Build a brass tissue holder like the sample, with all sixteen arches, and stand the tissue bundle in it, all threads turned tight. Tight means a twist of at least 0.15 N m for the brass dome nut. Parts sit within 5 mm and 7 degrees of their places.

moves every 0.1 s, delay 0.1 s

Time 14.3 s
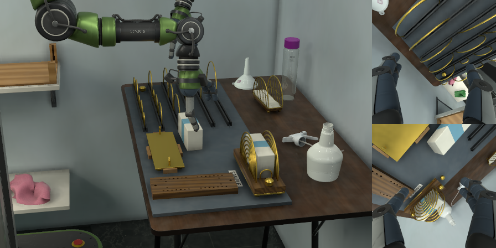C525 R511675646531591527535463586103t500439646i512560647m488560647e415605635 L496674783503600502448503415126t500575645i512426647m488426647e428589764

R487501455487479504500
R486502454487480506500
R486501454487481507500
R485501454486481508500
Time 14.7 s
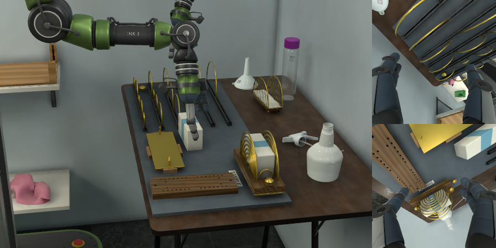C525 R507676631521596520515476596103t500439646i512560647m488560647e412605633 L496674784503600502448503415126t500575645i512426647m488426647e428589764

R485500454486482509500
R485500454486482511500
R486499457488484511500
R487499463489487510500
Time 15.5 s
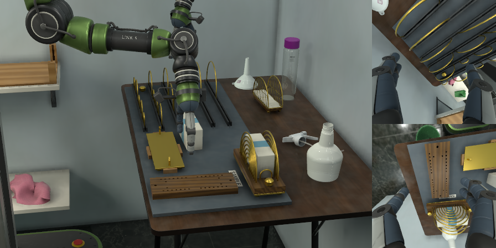C525 R500676607500600500486500599103t500439646i512560647m488560647e412605631 L496674783503600502448504415126t500575645i512426647m488426647e428589764

hold
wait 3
L498498499
hold
hold
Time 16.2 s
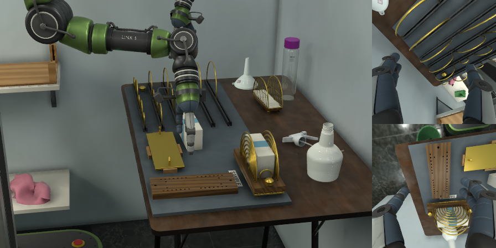C525 R500676607500600500486500599103t500439646i512560647m488560647e412606631 L496674783503600502448504415126t500575645i512426647m488426647e428589764

hold
hold
B504502500
B514507499
B525513498
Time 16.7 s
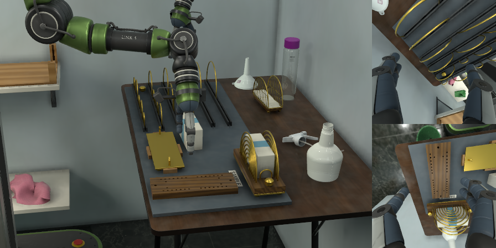C525 R500676607500600500486500599103t500439646i512560647m488560647e412606632 L496673783503600502448504415126t500575645i512426647m488426647e428590764

B529515498
B524512499
hold
R495498498
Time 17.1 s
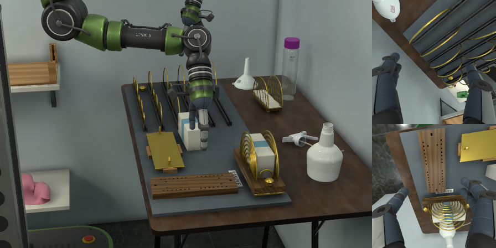C525 R510676614499600500486500599103t500439646i512560647m488560647e422605638 L507674790503600502448503415126t500575645i512426647m488426647e439589771

hold
hold
hold
hold
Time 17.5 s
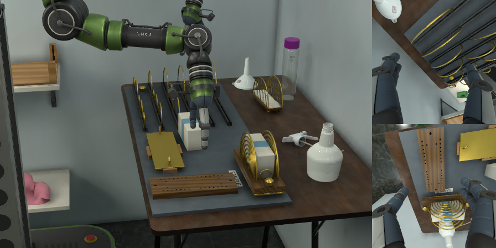C525 R508675613500600500487500599103t500439646i512560647m488560647e421606639 L505673789504600502448504415126t500575645i512426647m488426647e437591770

hold
hold
hold
hold
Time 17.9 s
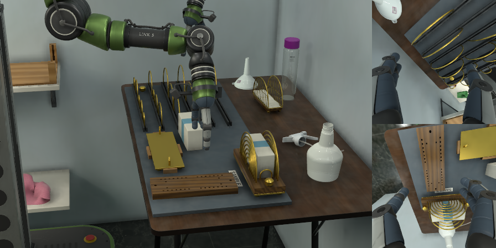C525 R510676614499600500486500599103t500439646i512560647m488560647e422605638 L507674791503600502448503415126t500575645i512426647m488426647e439589771

hold
hold
hold
R502517501
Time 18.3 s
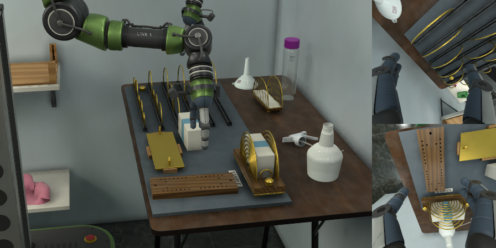C525 R509676613500600500486500599103t500439646i512560647m488560647e422606639 L506673790503600502448504415126t500575645i512426647m488426647e438590771

R502534501
R501551501500499500500
R501558501
R500554501
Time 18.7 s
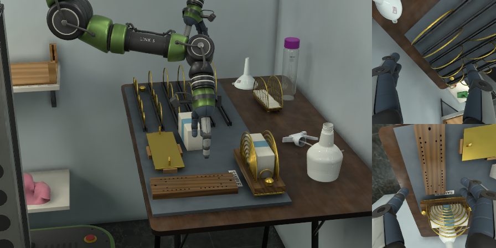C525 R510685614499600500486500599103t500439646i512560647m488560647e424605638 L507674790503600502448503415126t500575645i512426647m488426647e439590771

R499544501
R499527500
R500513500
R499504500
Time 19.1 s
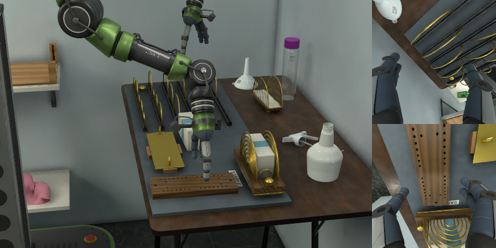C525 R510700614499600500486500599103t500439646i512560647m488560647e432603638 L506673790503600502448504415126t500575645i512426647m488426647e438590771

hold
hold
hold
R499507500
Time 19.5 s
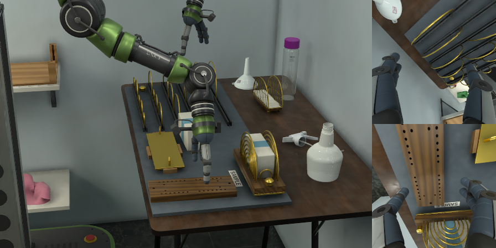C525 R510701614500600500486500599103t500439646i512560647m488560647e432603638 L506673790503600502448504415126t500575645i512426647m488426647e438590771

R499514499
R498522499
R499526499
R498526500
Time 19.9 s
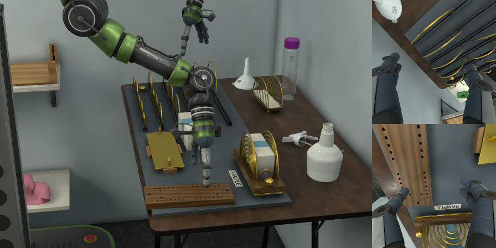C525 R510705614500600500485500599103t500439646i512560647m488560647e435602637 L506673790503600502448504415126t500575645i512426647m488426647e438590771

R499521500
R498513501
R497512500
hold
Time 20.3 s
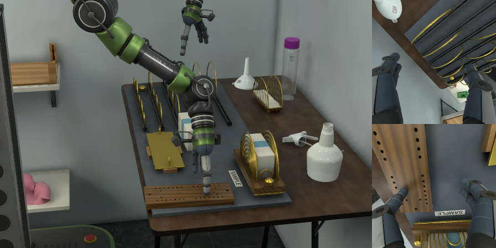C525 R510710614501600497486503599105t500437645i512560647m488560647e441600637 L506673791503600502448503415126t500575645i512426647m488426647e439589771

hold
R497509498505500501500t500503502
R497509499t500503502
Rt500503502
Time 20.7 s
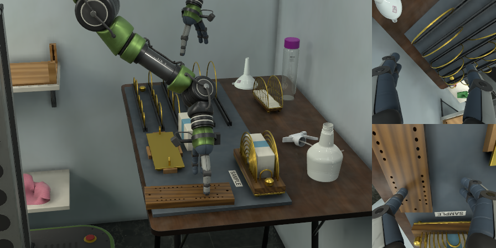C525 R510711614501600495486505599105t500437645i512560647m488560647e442600638 L506674791503600502448503415126t500575645i512426647m488426647e439589771

R497502499
R497487498t500504502
R495476491506500501500
R492467480
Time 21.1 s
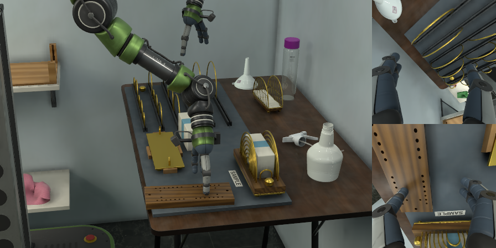C525 R510709614500600497486503599103t500439646i512560647m488560647e441601638 L507674790503600502448503415126t500575645i512426647m488426647e439589771

R488471469503502500500t500500499
R486482464501503500500t500498499
R489493468
R493499479500502500500
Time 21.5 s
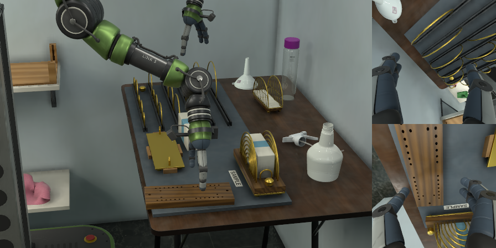C525 R507701605500600500488500599102t500440646i512560647m488560647e431604636 L506673790503600502448504415126t500575645i512426647m488426647e438590771

hold
hold
hold
hold
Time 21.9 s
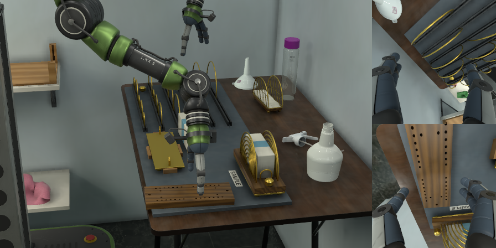C525 R507701601500600500490500599103t500439646i512560647m488560647e431604635 L507673790503600502448504415126t500575645i512426647m488426647e439590771

hold
R499499500 L498499500
R499503500
R500510501
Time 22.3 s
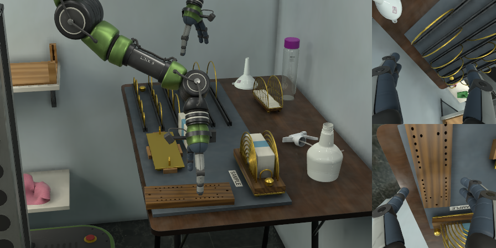C525 R506701601500600500490500599103t500439646i512560647m488560647e430604635 L506673790503600502448504415126t500575645i512426647m488426647e438590771

R499519501
R499525501
R499527501
R499524501
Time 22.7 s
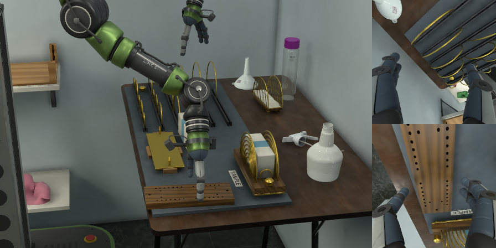C525 R506708601500600500490500599103t500439646i512560647m488560647e434603634 L506673790503600502448504415126t500575645i512426647m488426647e438590771

R499518501
hold
hold
hold
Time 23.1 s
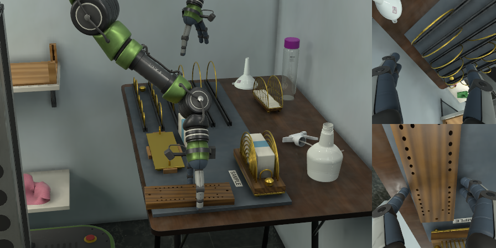C525 R506713601500600500490500599103t500439646i512560647m488560647e441600632 L506673790503600502448504415126t500575645i512426647m488426647e438590771

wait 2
Rt500507500i500492500m500492500
Rt500511500i500488500m500488500
Rt500511500i500488500m500488500
Rt500510500i500490500m500490500
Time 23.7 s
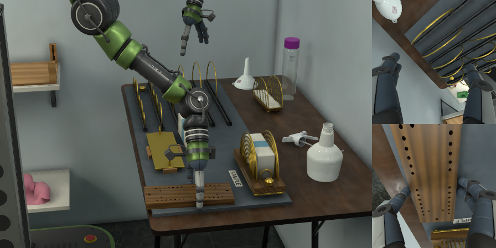C525 R506713601500600500490500599091t500445646i512553647m488553647e441600632 L506673790503600502448504415126t500575645i512426647m488426647e438590771

Rt500502500i500498500m500498500
Rt500511500i500492500m500492500
Rt500521498i500485499m500485499
Rt500525497i500481499m500481499
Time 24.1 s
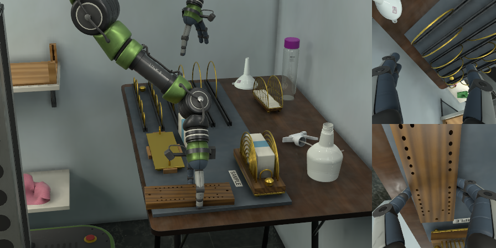C525 R506714601500600500490500599082t500450646i512548647m488548647e441600632 L506673790503600502448504415126t500575645i512426647m488426647e438590771

R499496500t500526496i500478498m500478498
R499491500m500477498
R498481501500501500500i500477498
R496469504500504500500
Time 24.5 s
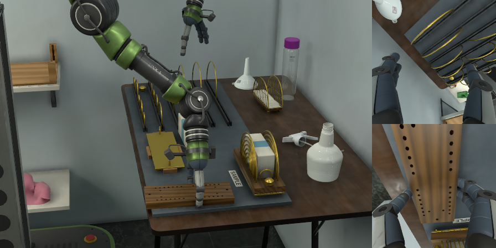C525 R506713601500600500490500599079t500452645i512548647m488548647e440600633 L506673790503600502448504415126t500575645i512426647m488426647e438590771

R491467512500509500500
R485471520500515500500
R480481527500520500500
R478489530500523500500
